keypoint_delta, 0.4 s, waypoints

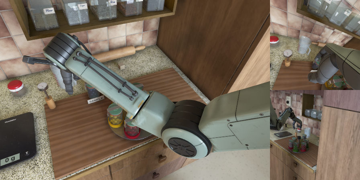R -217 478 478, -17 99 -2, 4 3 100, 37, tips 19 18 148, 20 94 150, 8 52 89, -13 49 79. Base. Camera 654, 3 73 69, 100 -4 0

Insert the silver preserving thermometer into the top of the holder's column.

R379505522496497486460493491t500500500i500501499m500500500r500500499 B500500500
